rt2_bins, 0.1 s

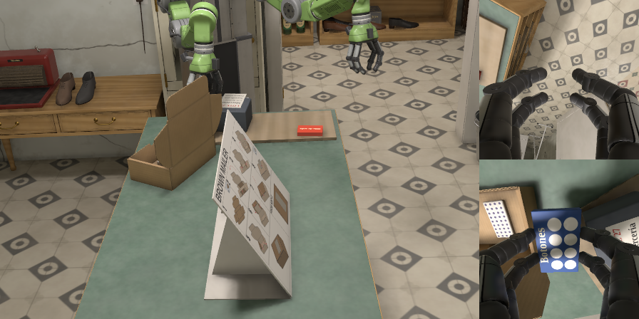R 424 -268 147, 7 -11 -99, -50 85 -13, 50, tips 18 -35 146, 18 32 146, -18 32 146, -18 -34 147. L 501 283 150, 21 0 -98, 0 100 0, 30, tips 18 23 146, 18 -23 146, -18 -22 146, -18 23 146. Base. Camera 2158 -911 949, -80 35 -49, 43 90 -6

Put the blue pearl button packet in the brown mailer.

0 136 112 125 131 129 131 184 128 128 128 128 128 128 128 128 128 128 128 128 128 128 128 128 128 128 193 128 128 128 128 128 128 128 128 128 128 128 128 128 128 128
